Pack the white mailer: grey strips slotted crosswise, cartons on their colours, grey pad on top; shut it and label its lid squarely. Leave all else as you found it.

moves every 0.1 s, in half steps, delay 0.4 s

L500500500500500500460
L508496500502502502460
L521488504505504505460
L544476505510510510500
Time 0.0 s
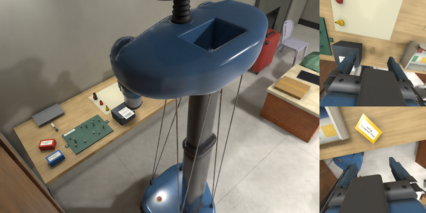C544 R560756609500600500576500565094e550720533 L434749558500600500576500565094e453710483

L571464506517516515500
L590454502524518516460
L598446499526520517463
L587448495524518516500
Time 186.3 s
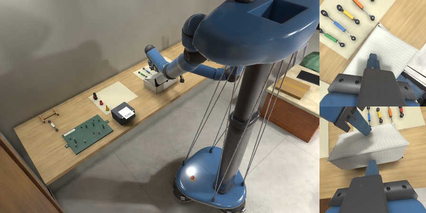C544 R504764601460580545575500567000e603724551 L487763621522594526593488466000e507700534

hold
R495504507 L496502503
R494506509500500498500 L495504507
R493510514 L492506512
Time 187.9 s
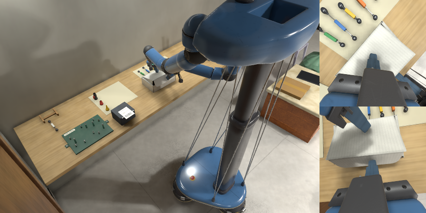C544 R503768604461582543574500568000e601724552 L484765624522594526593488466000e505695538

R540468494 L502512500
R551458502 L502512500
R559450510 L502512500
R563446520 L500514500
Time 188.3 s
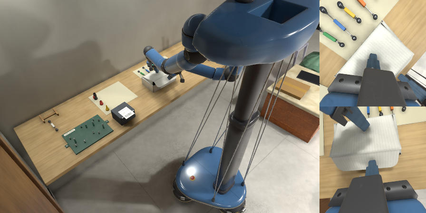C544 R507765602461582543574500568000e605724550 L484767624522594525593488466000e505695538

R560450525 L500514502
R545462520 L500512502
R527476515 L500512502
R512488510 L500514502
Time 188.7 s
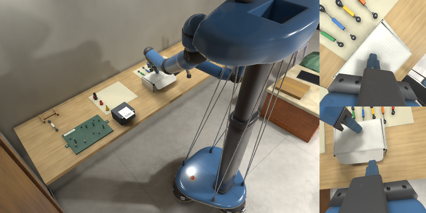C544 R520754604461582543574500568000e614725547 L485769624522594525593488466000e505695538

hold
hold
hold
hold
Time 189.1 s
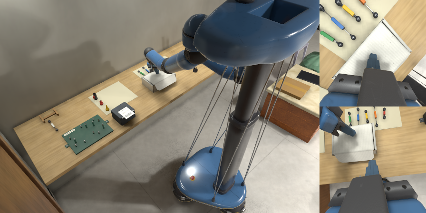C544 R528748606461582543574500568000e617725546 L485769624521594526593488466000e505694539

L500514502
R497502505
R495504507
hold
R497502507
hold
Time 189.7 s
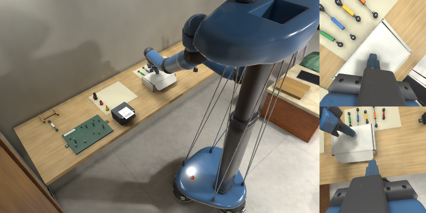C544 R527748606461582543574500568000e617725546 L485769624521594526593488466000e505694539

hold
R496502503498500498540
R496502501499496496540 L504514497
R498502498503490493540 L507514493
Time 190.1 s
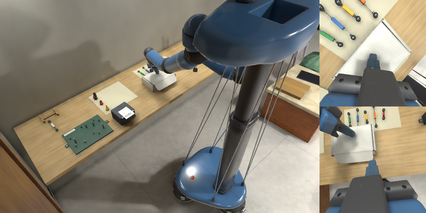C544 R527748607461582543574500568000e617725546 L485769624522594525593488466000e505694539

R496502493506482489540 L515514485
R495502487509474484540 L523514475
R496500482510466480540 L530514465498500498500
R496500480510462478540 L533514461
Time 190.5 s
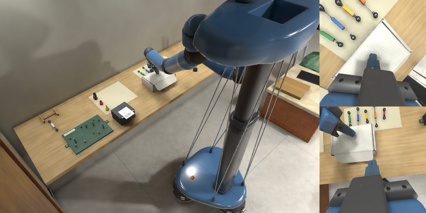C544 R527748607462582542571497570015e616725547 L485769624521594526593488466000e505696538

R494500481510462478536 L533514463
R494502483510462478500 L532514465
R494502483510460480500 L530514465
R496502482510460480500 L530514465
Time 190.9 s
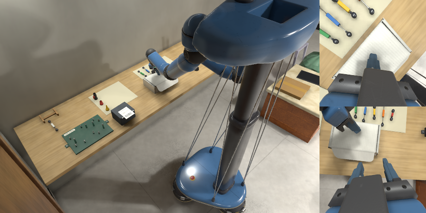C544 R526749603464585539551483584072e614725547 L489769618521594526594489467000e510704530

R496500482510460478500 L527514470
R496500480510460478500 L522514475
R496500480510460480500 L515514483
R496500482508460480500 L508510490
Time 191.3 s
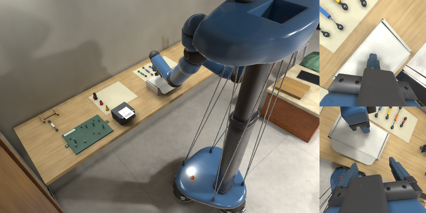C544 R525749599467587536520469593094e613725548 L495769612521594527594489467000e514711523

R498500482508460480500 L507502493
R498500482509460482500 L505492495
R498498482509460482500 L498478500500504498500
R498498480507462482500 L493470506504510497500
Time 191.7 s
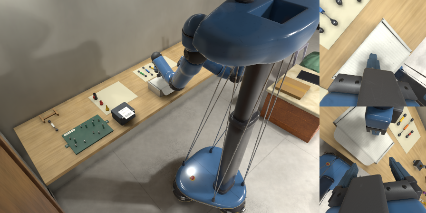C544 R524749595471590533485462591094e610725549 L497769609521594527594489467000e516713520

R498500482505468485500 L484476513509518496500
R500500488504474489500 L477488519513524493500
R499500494503484493500 L470494522515528493500
R500500498501492496500 L468496523519528494500
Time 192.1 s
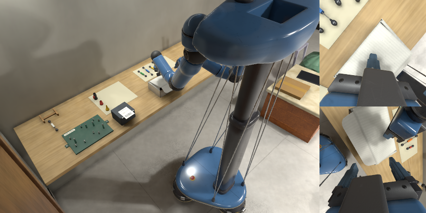C544 R524749591474592530453461579094e609725549 L497765609523594526592488463000e515712521

L466492523522528496500
L464490522522528496500
L465490517522524498500
L470492512520518498500
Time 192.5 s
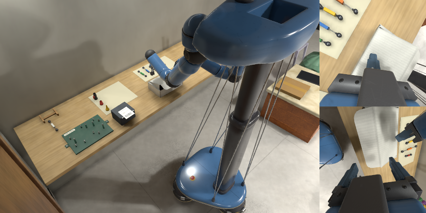C544 R523749589476593529440463571094e608725549 L491763614533589531582489444000e509708525

L479494508514512499500
L487494505508508500500
hold
hold
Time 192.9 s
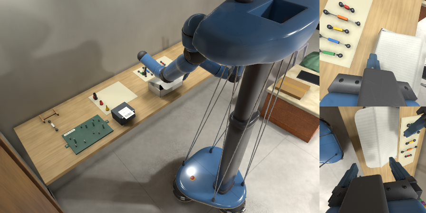C544 R524749589476593529440463571094e608725549 L483762618542582538570497429000e501702529

hold
L500500500
hold
hold
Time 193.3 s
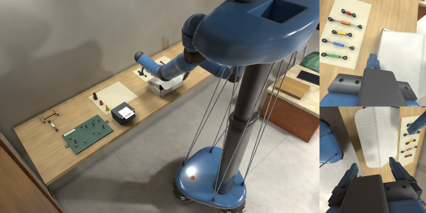C544 R524749589476593529440463571094e608725549 L482761618543581539568500426000e500701529

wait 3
R503498495 L502500500
hold
R502498498 L502498500
hold
hold
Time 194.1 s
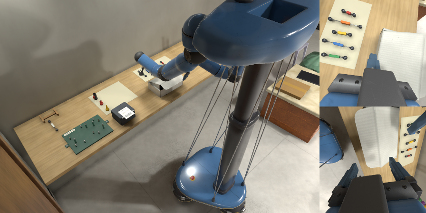C544 R524749589476593529440463571094e608725549 L482761619543581539568500426000e500701529

L500502500
R498504500 L500506500
R496512503 L500512500500502500500
R495520505498502498500 L502524500
R493528507495502497500 L502534502502504498500
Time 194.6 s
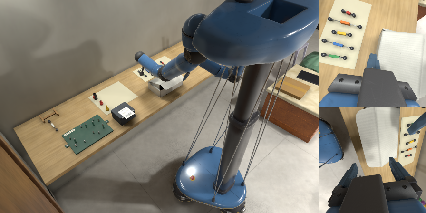C544 R524749588476593529440463571094e608725549 L482761619543581539568500426000e500701529

R489536508495502497500 L502538502
R488540511495502497500 L500534500500502500500
R488536511 L504528497
R490528510498502498500 L505518497
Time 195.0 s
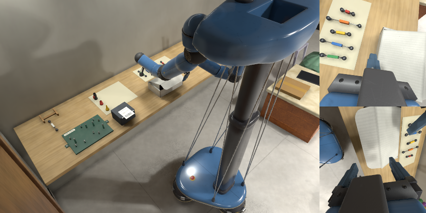C544 R523752589477593528440464572094e607725549 L482765619544581539567500425000e498698531

R490520512 L505510493
R489510515498500498500 L505504493
R487502515
R485498517
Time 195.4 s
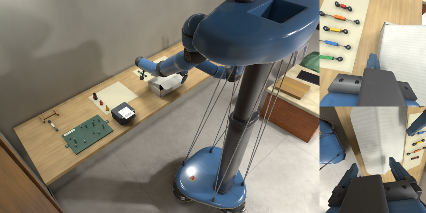C544 R520760592480595525440468573094e605724551 L483772619545581538565499424000e497696533

R487498517
R487498515
R489500515
R491502514
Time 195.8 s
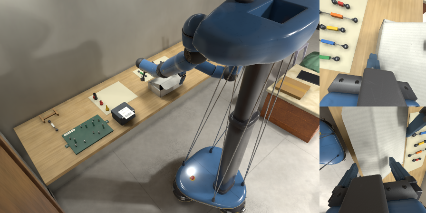C544 R518762595481595524440469574094e601724552 L483773617545581538565499424000e498697532

R492502510
R493502507
hold
hold
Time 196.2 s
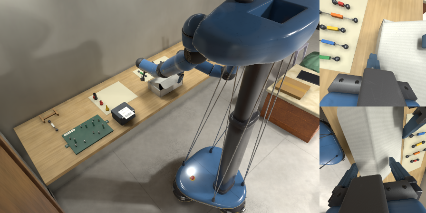C544 R515762598481595524440470574094e598723554 L483773618545581538565500424000e498697532

hold
hold
hold
R498500502
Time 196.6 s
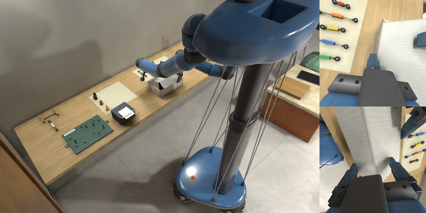C544 R514763600481595524440469574094e597723555 L483773618545581538565500424000e498697532

R495502505
R492502510
R490504512
R489504515
R487504517
R485504517498500498500
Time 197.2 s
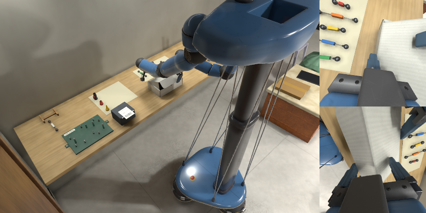C544 R513763601481595524440470574094e596723555 L483773618545581538565500424000e498697532

R485504517497500496500
R487504517495500497500
R489504515493500497500
R488502513495500495500
